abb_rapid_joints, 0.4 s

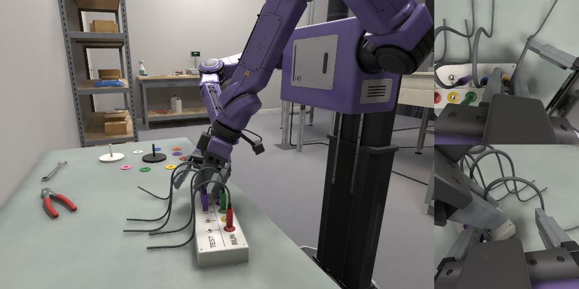R joints 79 15 64 93 -18 40 -93, 537 124 55, 64 64 -44, 73 -68 6, 93. L joints 134 0 11 111 39 2 -55, 532 147 74, 40 -15 -90, -36 -93 0, 22. Torso joints 719. Camera 700 718 344, -33 -90 -28, -94 35 -1
T_ROB_R: MoveAbsJ [78.8,15.2,64.2,93.2,-17.6,40.1,-92.7], vmax, fine, tool0;
T_ROB_R: g_MoveTo 93.5;
T_ROB_L: MoveAbsJ [133.9,-0.4,10.5,111.0,39.4,1.5,-55.4], vmax, fine, tool0;
T_ROB_L: g_MoveTo 21.7;
Set_torso [719.0];

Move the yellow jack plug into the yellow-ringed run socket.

T_ROB_R: MoveAbsJ [79.3,13.0,61.9,91.2,-15.5,40.9,-94.9], vmax, fine, tool0;
T_ROB_R: g_MoveTo 94.0;
T_ROB_L: MoveAbsJ [134.0,-0.6,10.2,110.6,39.7,0.7,-55.2], vmax, fine, tool0;
T_ROB_L: g_MoveTo 0.0;
Set_torso [717.8];
